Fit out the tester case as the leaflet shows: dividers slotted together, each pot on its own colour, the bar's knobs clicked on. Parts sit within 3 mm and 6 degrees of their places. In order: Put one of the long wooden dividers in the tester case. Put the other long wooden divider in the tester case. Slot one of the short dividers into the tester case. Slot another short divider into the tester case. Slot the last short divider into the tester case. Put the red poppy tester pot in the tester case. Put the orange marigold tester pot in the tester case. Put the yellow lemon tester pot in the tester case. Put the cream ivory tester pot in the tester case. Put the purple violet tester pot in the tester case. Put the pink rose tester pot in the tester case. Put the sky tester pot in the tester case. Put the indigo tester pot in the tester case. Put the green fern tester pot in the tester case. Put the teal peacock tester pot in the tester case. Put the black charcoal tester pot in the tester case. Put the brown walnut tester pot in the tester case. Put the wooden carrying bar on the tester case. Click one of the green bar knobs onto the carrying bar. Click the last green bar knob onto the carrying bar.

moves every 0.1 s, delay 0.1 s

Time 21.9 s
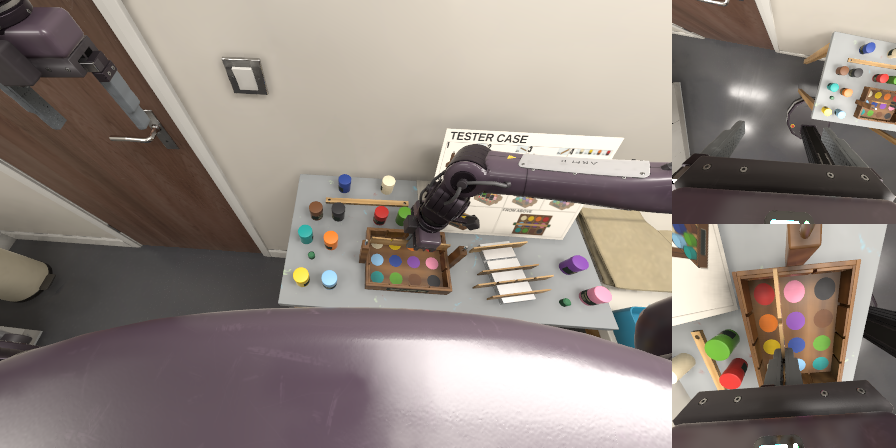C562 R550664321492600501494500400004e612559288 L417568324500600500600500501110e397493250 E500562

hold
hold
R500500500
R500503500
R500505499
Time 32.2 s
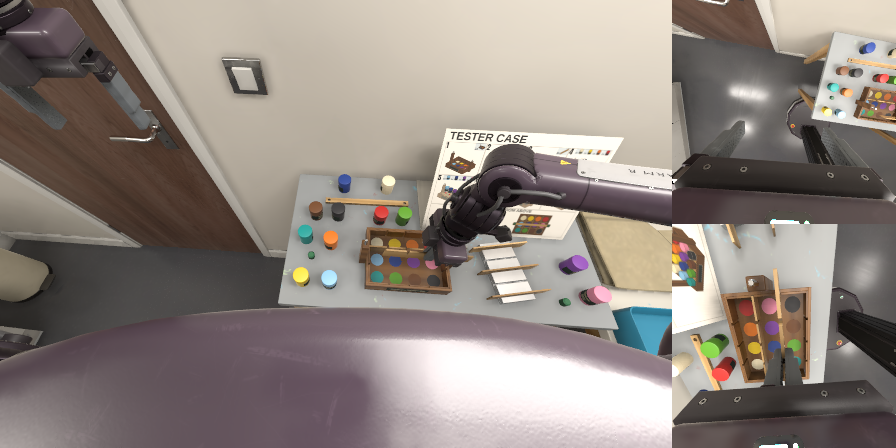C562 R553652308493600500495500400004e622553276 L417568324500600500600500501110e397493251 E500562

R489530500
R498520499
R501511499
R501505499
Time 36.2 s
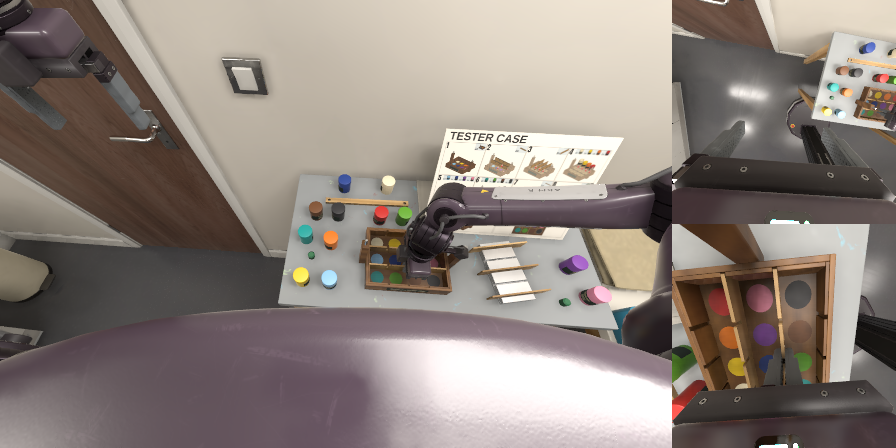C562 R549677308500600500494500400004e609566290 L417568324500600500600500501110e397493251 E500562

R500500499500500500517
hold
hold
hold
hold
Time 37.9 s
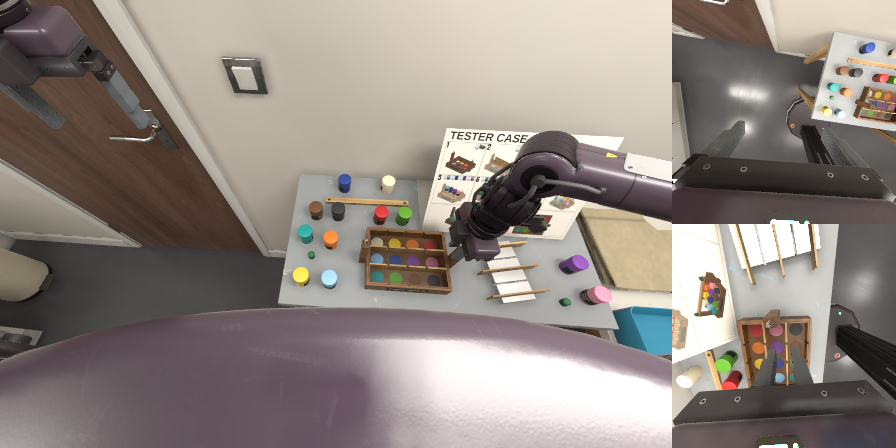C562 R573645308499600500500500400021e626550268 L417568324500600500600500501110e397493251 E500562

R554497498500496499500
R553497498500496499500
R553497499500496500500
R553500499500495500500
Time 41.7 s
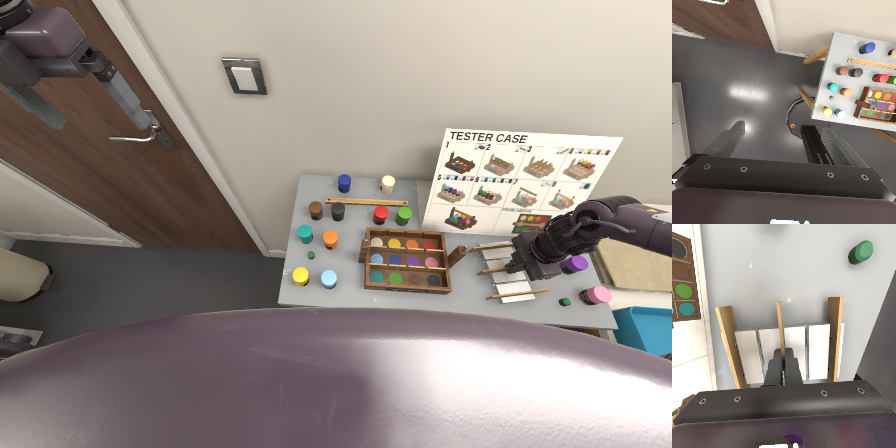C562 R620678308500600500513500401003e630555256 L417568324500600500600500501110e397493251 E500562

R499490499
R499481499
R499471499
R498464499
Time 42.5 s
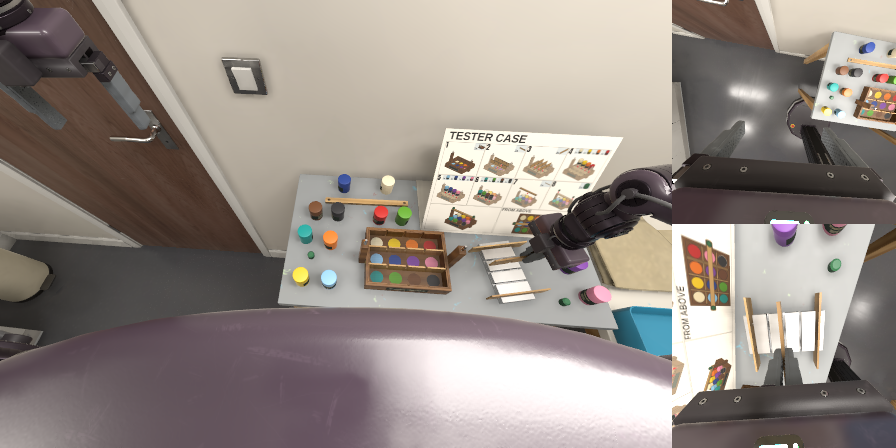C562 R617655309500600501517501401003e632551244 L417568324500600500600500501110e397493251 E500562

R473482502501482499500
R470485503501482499500
R469486503501483499500
R469486502501483499500
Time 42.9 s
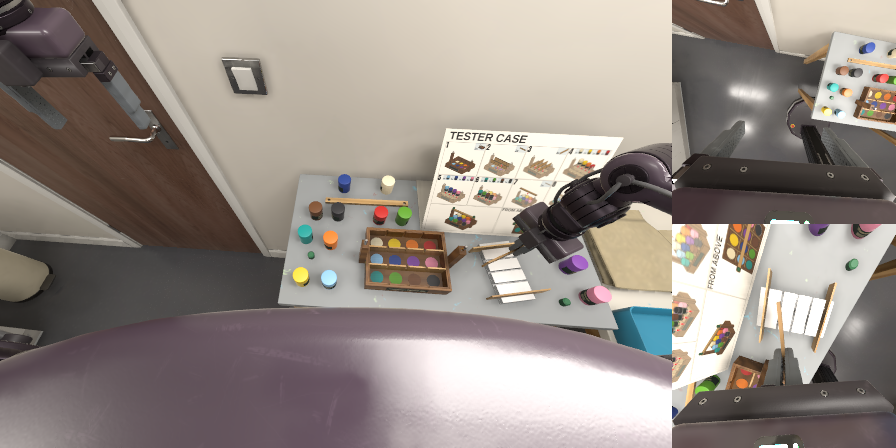C562 R605647310502600503543501410003e632551245 L417568324500600500600500501110e397493251 E500562

R468487502501482499500
R469488503501482499500
R469490503501483499500e497496522
R468493503501483499500e495496525
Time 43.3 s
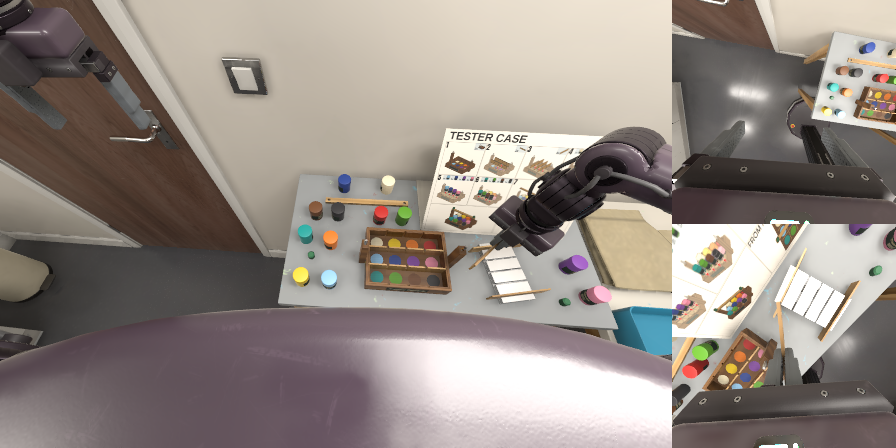C562 R591642311503600505566502425003e631550251 L417568324500600500600500501110e397493251 E500562

R468496503501482499500e495498525
R468498502501482500500e493498526
R468500502501483500500
R468502503501483499500
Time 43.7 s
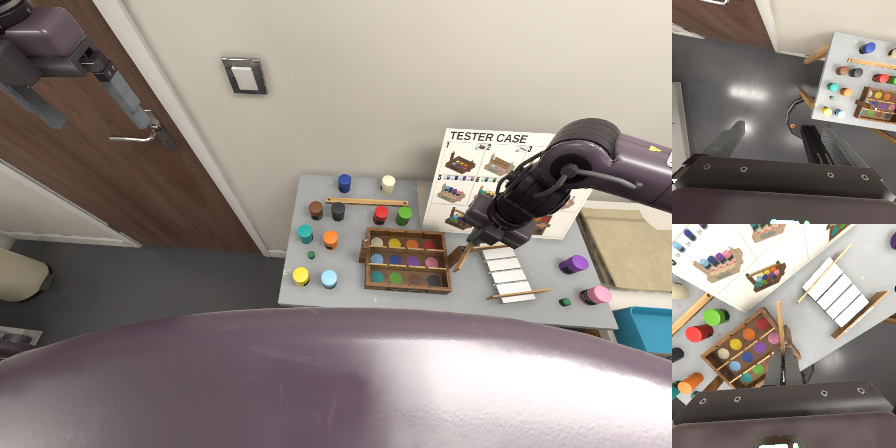C562 R577640313502600507584502445003e629549261 L417568324500600500600500501110e397493251 E500562

R467504503502483499500
R467506503502483499500
R469509502501482499500
R472511502501483499500
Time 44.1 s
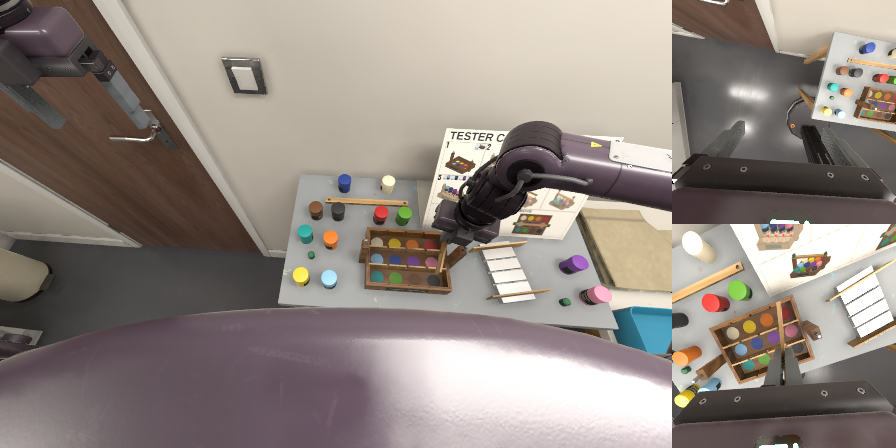C562 R563643314502600509595501470003e623549274 L417568324500600500600500501110e397493251 E500562

R476514502501484499500
R479519501501485500500
R483530501501491500500e483510520
R486537500
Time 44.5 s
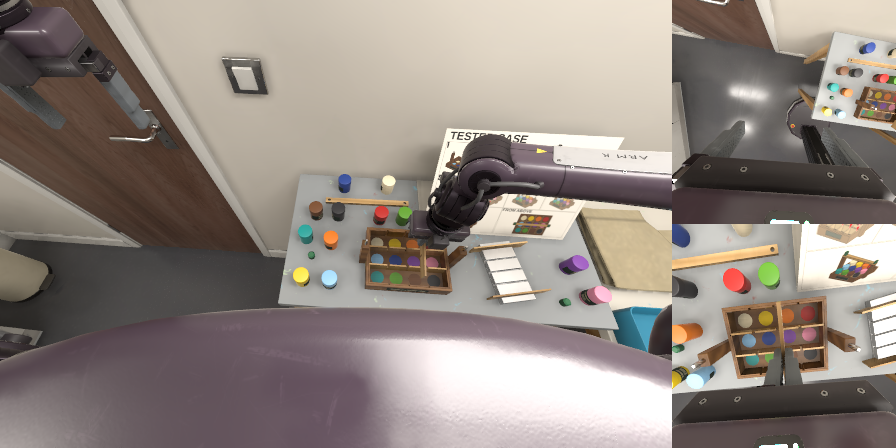C562 R552651316501599511600500493003e617552284 L417568324500600500600500501110e397493251 E500562

R492530500
R498520499
R501510499
R501504498
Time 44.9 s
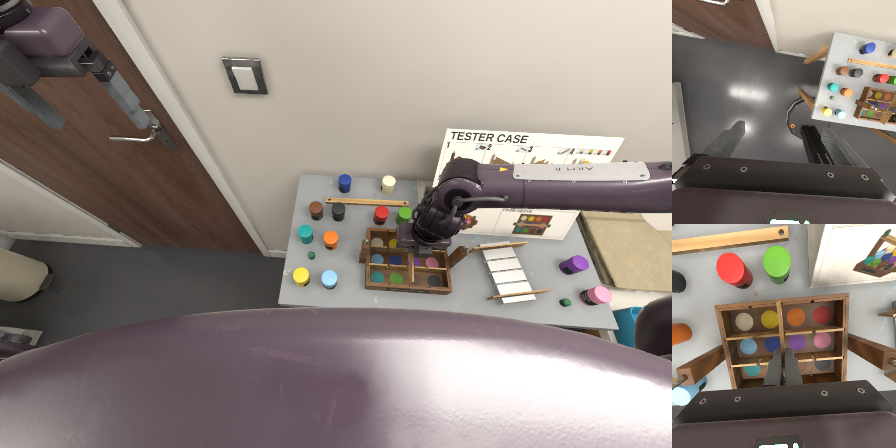C562 R549663316501599511600500494003e611557289 L417568324500600500600500501110e397493250 E500562

hold
R500500499
hold
hold
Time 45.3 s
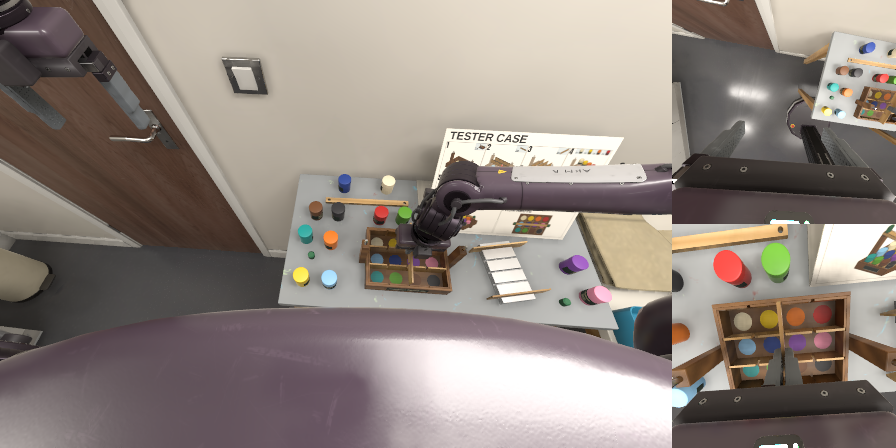C562 R549664316501599511600500493003e611558290 L417568324500600500600500501110e397493251 E500562

hold
hold
R501499499
R502499499
hold
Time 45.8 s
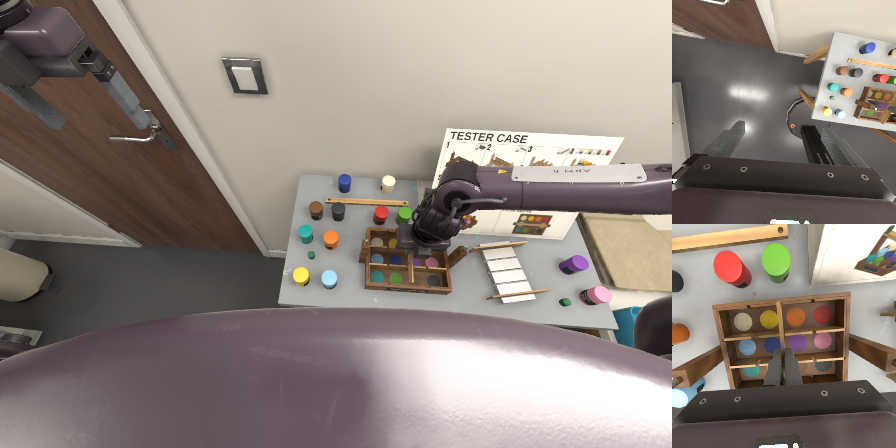C562 R550664316501599511600500493003e611558289 L417568324500600500600500501110e397493251 E500562

hold
hold
R500501499
R500503499500499500500
R500505498
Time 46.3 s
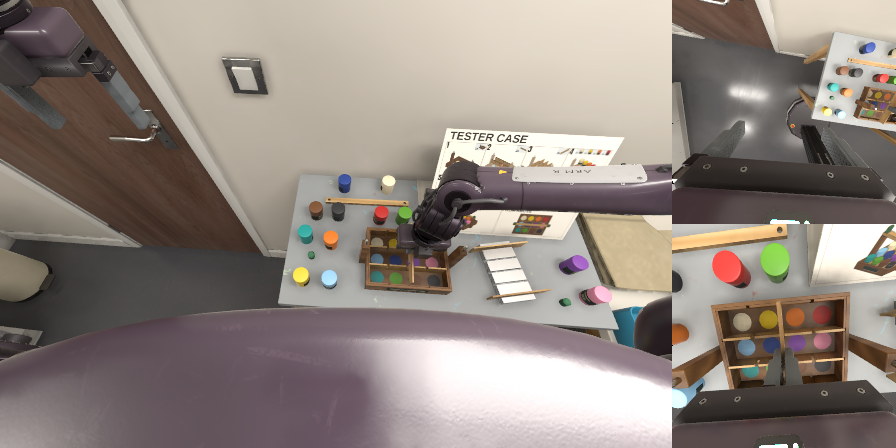C562 R550664316501599511600500494003e611558289 L417568324500600500600500501110e397493251 E500562

R500505498
R500505499
R500505499
R500504498
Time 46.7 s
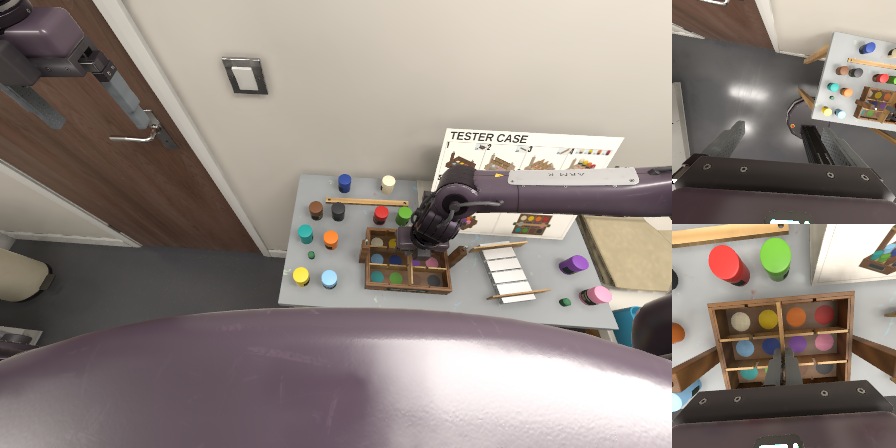C562 R550667316501599511600500494003e611559290 L417568324500600500600500501110e397493251 E500562

R500502498
R500502498498500500500
R500504498495500501500
R500505498494500501500
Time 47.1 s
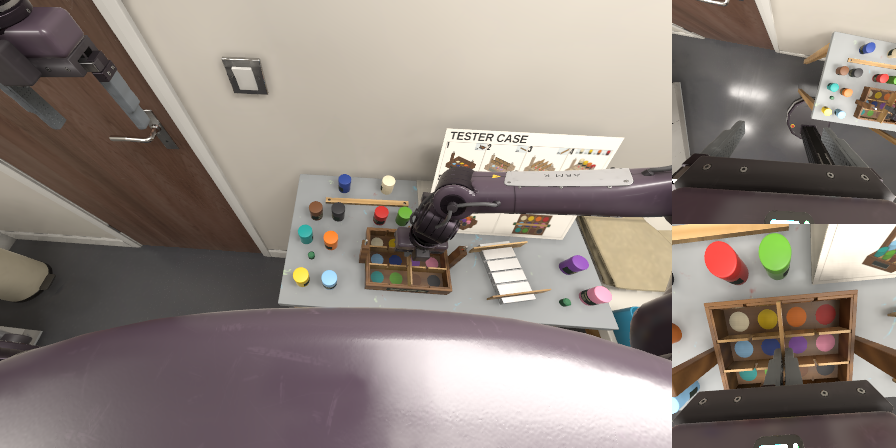C562 R550668316501600509600500494003e610560290 L417568324500600500600500501110e397493250 E500562

R500505498494500500500
R500505498495500500500
R500505499
R500505499499500500500
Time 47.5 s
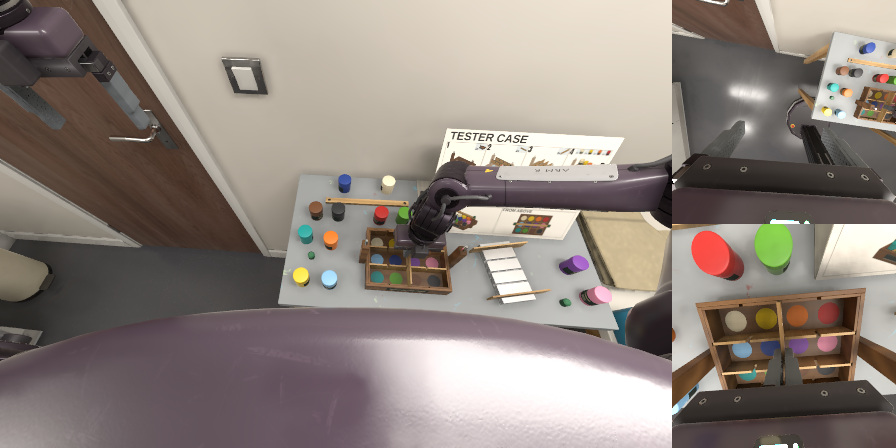C562 R550671316500600501600500494003e608561292 L417568324500600500600500501110e397493250 E500562

R500505499
R500505499
R500505499
R500505499
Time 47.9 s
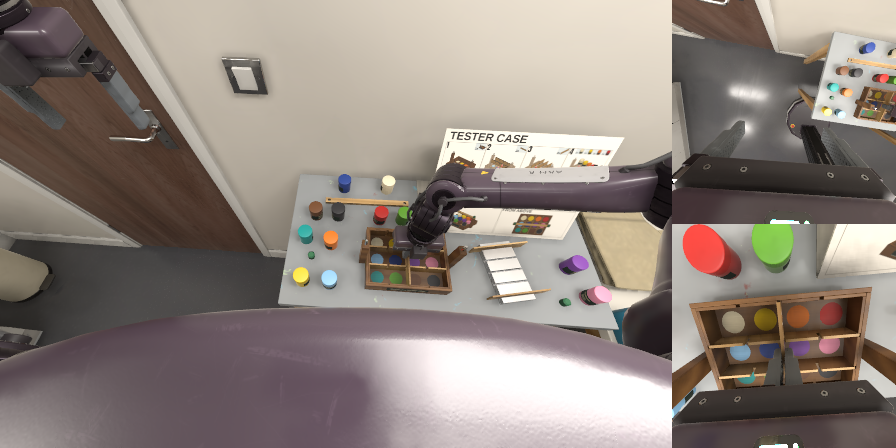C562 R550673316500600500600500494003e607562292 L417568324500600500600500501110e397493250 E500562

R500505499
R500505499
R500505499
R500505498
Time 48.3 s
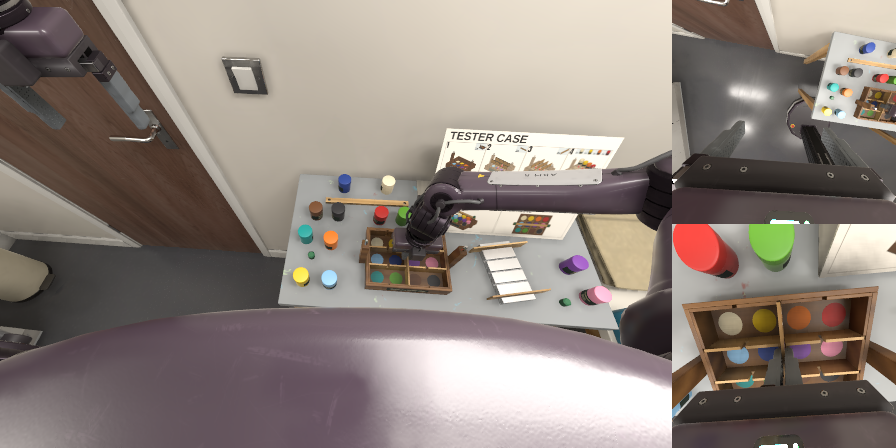C562 R550676316501600500600499494003e606564293 L417568324500600500600500501110e397493250 E500562

R500505498
hold
hold
R500500499500500500517
hold
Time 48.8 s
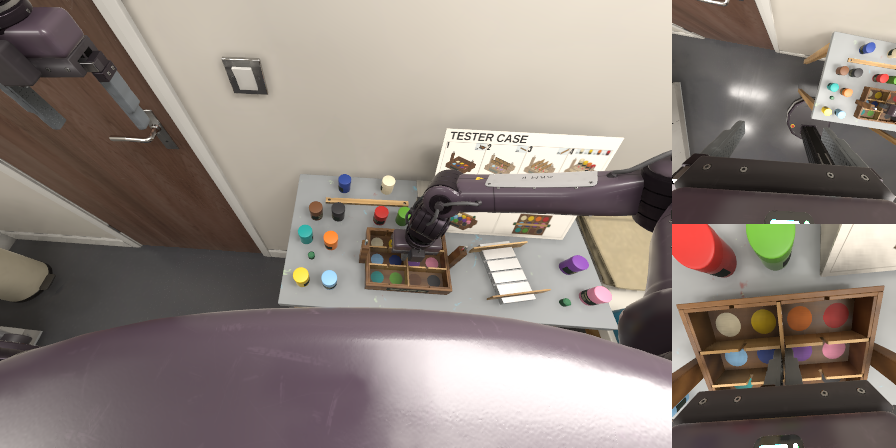C562 R550677316500600500600500494003e606565293 L417568324500600500600500501110e397493250 E500562

hold
hold
R501499499
R501491499
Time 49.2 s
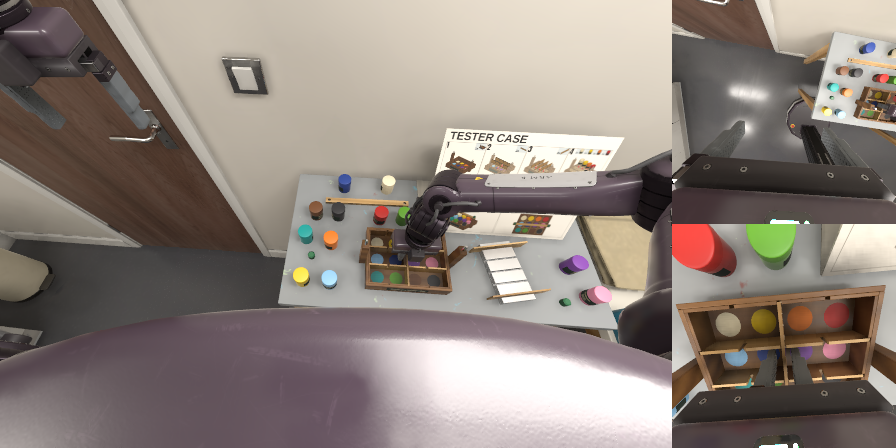C562 R550677316500600500600500494020e606565293 L417568324500600500600500501110e397493250 E500562

R501479499
R503465499
R506455497e514476492
R513454494500501500500e518475486
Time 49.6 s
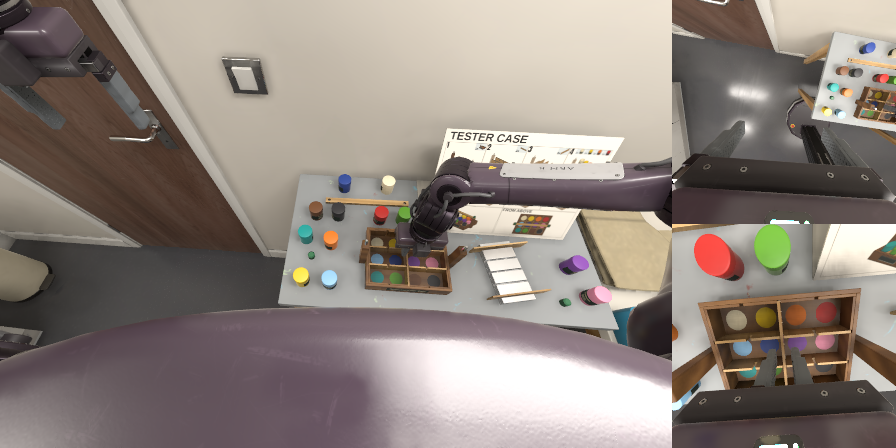C562 R551666316500600500600500494020e609561291 L417568324500600500600500501110e397493250 E500562

R521460492499503500500e520480480
R524471491499509500500e520487477
R523481492500515500500e515492479
R523489492500518500500
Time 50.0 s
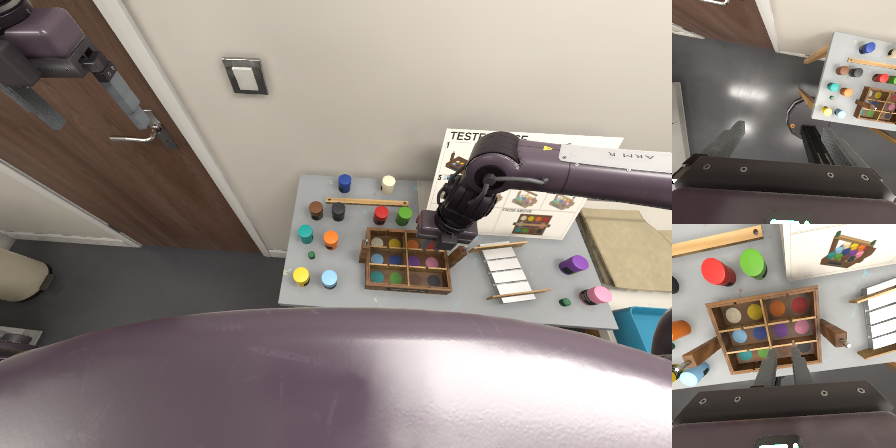C562 R559650313500600500599500484020e618552283 L417568324500600500600500501110e397493251 E500562

R524492491499518500500
R526495489499518500500
R530497488500518500500
R532500488500518500500
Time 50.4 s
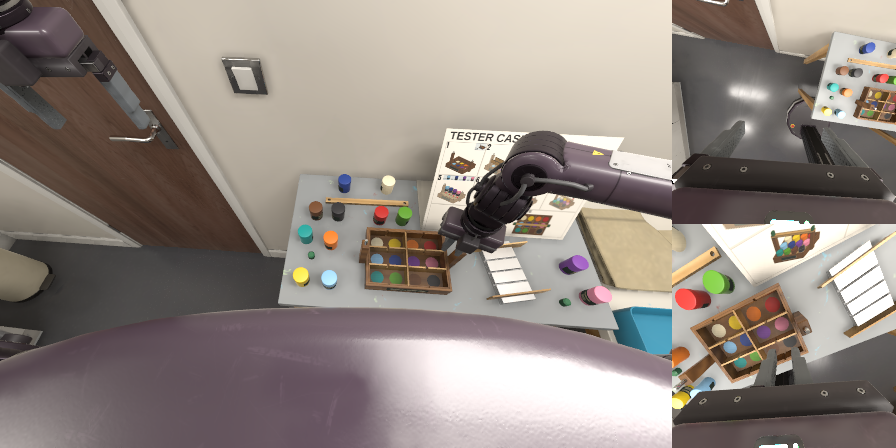C562 R570647309500600500590500457020e625550271 L417568324500600500600500501110e397493251 E500562

R533501487500518500500
R533502487500518499500
R533502487500518499500
R533502488500518500500
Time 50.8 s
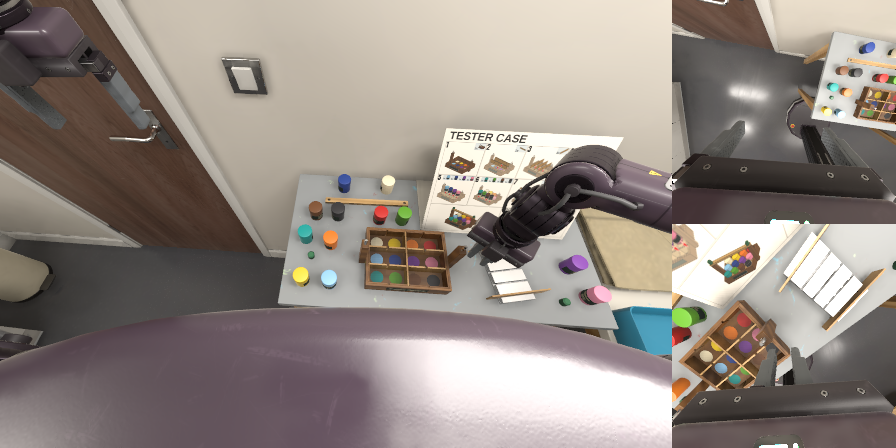C562 R585648304500600500575500434020e630551256 L417568324500600500600500501110e397493251 E500562

R533502488500518500500
R533502488500518500500
R533501488500518500500
R533501487500518500500
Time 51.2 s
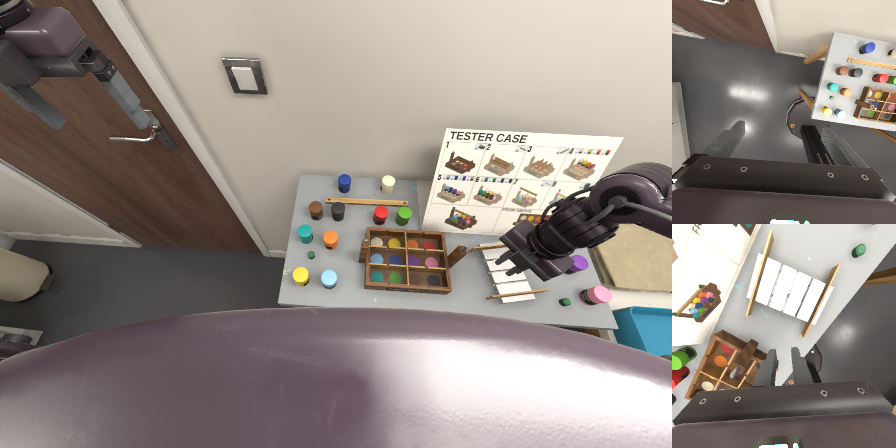C562 R600649299499600500553500415020e632551241 L417568324500600500600500501110e397493251 E500562

R533502487500518499500
R531503488500518499500e498501482
R530504489500518500500e497503485
R526511490500515500500e499501491
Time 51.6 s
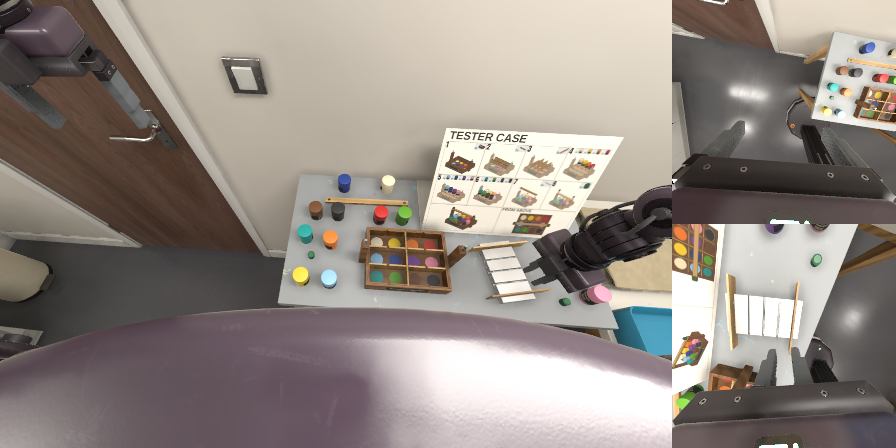C562 R615650294500600500527500404020e632550230 L417568324500600500600500501110e397493251 E500562

R521521491500511500500e499501500
R513525494500507500500
R504520498
R499513499500500499500
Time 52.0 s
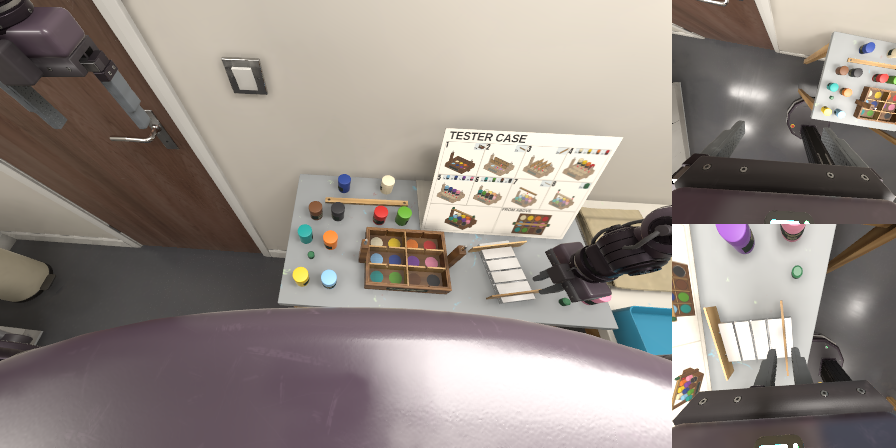C562 R623660292499600500513500401020e631551229 L417568325500600500600500501110e397493251 E500562

R499506499
hold
hold
hold
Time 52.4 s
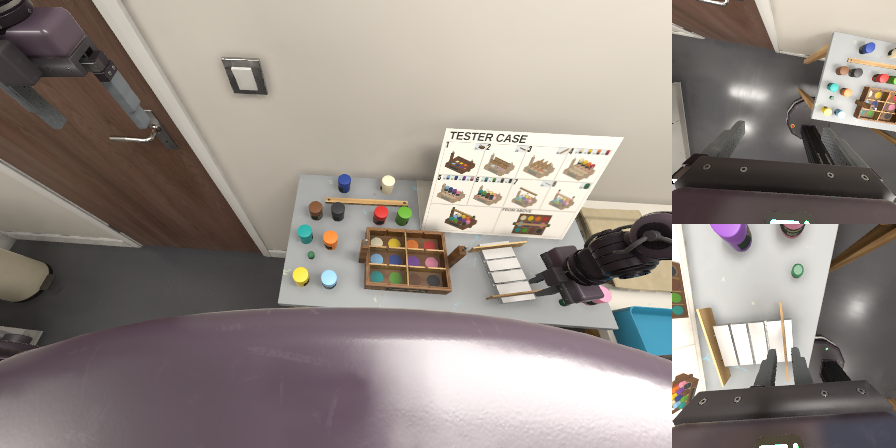C562 R623662291500600499513500401020e632551231 L417568324500600500600500501110e397493251 E500562

hold
hold
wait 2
R498499500
hold
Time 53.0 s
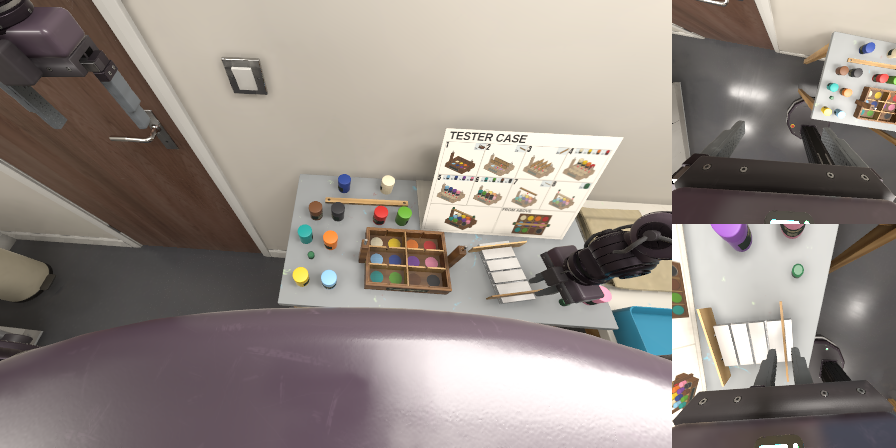C562 R623662292500600500513500401020e632551231 L417568324500600500600500501110e397493251 E500562

hold
R499509498
R499520498
R499525498
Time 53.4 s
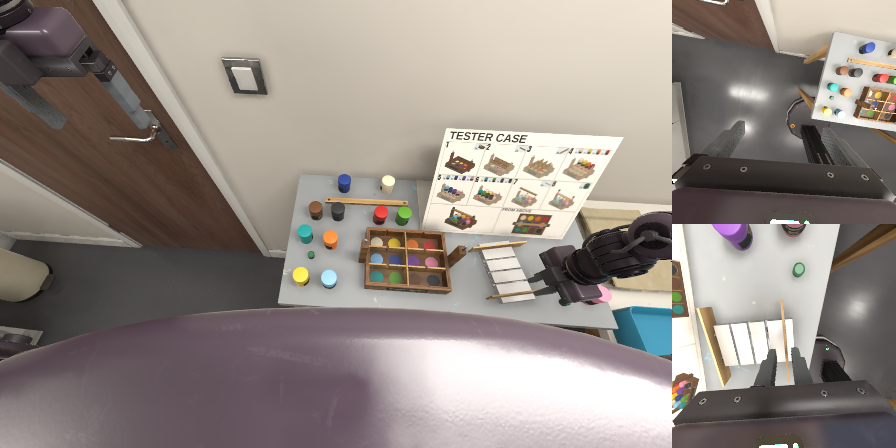C562 R622664292500600500513500401020e632551232 L417568324500600500600500501110e397493251 E500562

R499525498
R499522498
R499517498
R499508499
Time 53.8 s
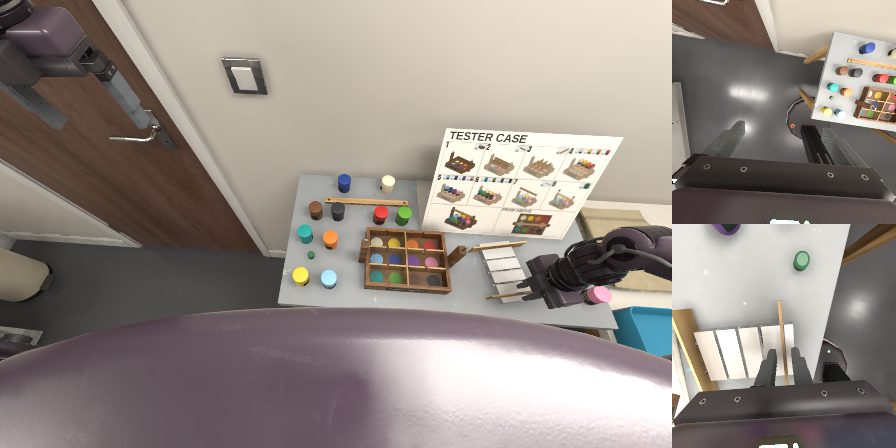C562 R622675291500600499513499401020e632552240 L417568324500600500600500501110e397493251 E500562

hold
R499499499
hold
R499499499500500500480
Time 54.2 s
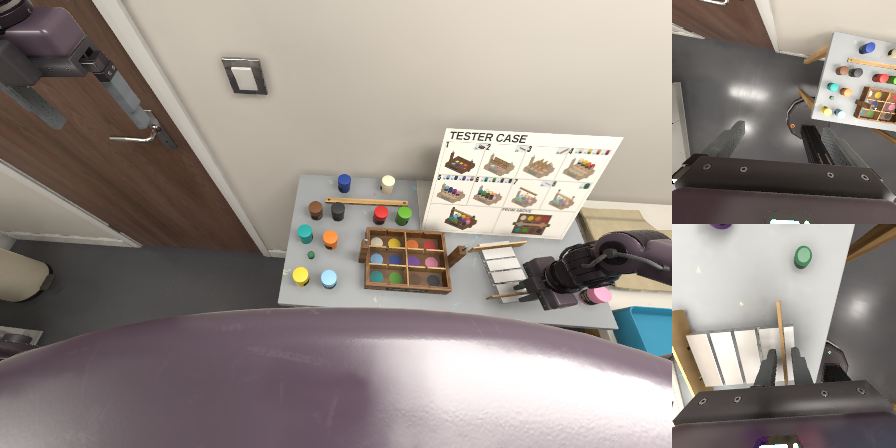C562 R622678291500600500513500401020e632552242 L417568324500600500600500501110e397493251 E500562

hold
hold
hold
hold
hold
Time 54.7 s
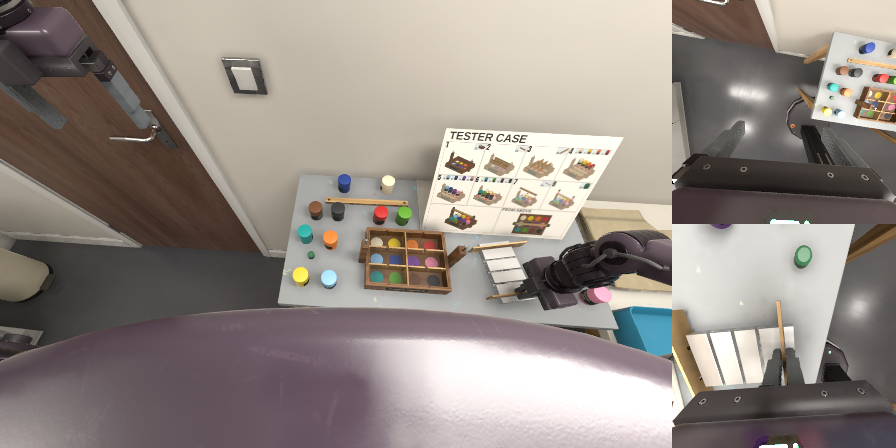C562 R622678291500600500513500401004e632552242 L417568324500600500600500501110e397493251 E500562

R499498499
R499490499
R499479499
R498468499
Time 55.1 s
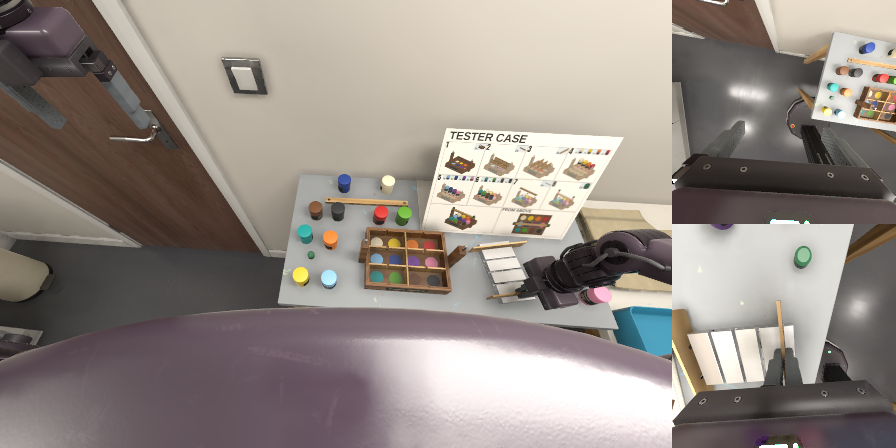C562 R622676291500600500513500401003e632552240 L417568324500600500600500501110e397493251 E500562

R492463499
R474471501500500500500
R456482504
R447489506
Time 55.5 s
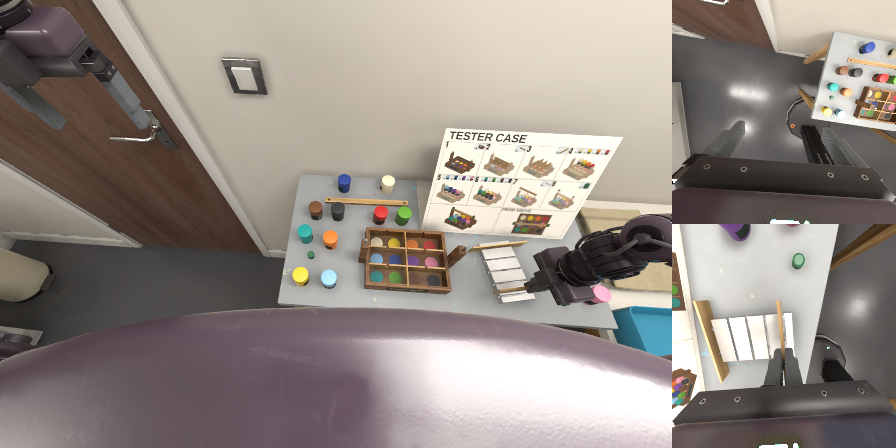C562 R617662292500600500513500401003e632551232 L417568324500600500600500501110e397493252 E500562

R445493505
R445494505
R445494504
R445494504
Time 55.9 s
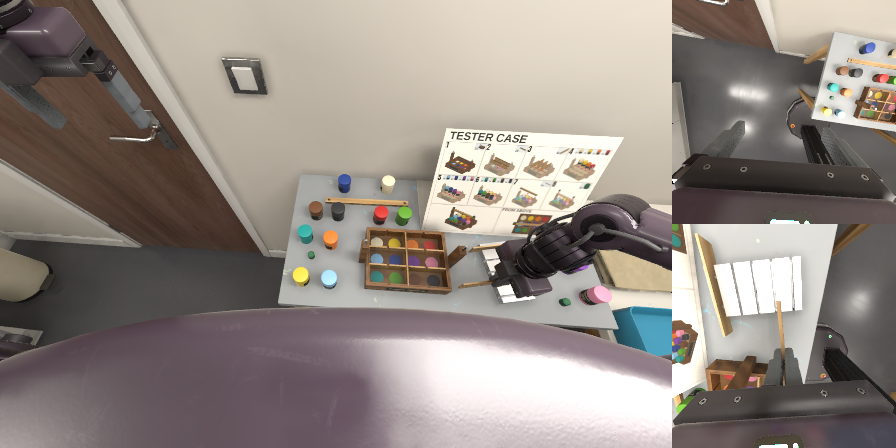C562 R593659294500600500513500401003e632552243 L417568325500600500600500501110e397493251 E500562

R445494505
R446495508
R449495510500499500500e478505556
R462496509500493500500
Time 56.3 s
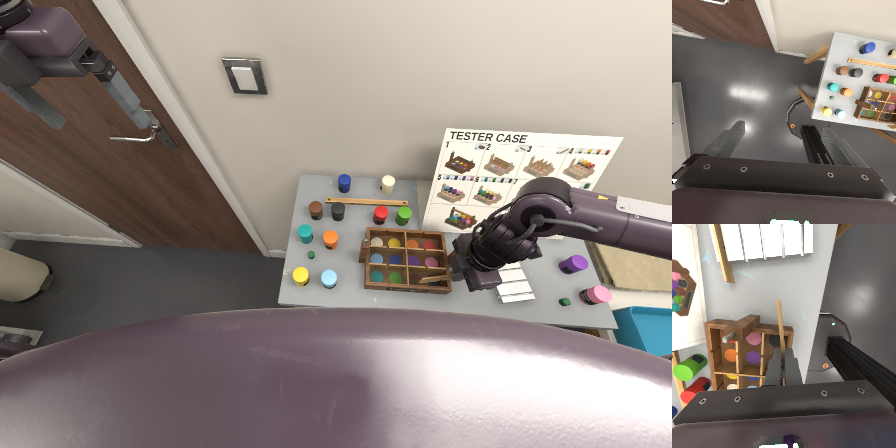C562 R569656297500600500513500401003e627555265 L417568324500600500600500501110e397493251 E500562

R476497508501487500500
R485497506501483500500
R489497505502482499500
R489498505502482499500
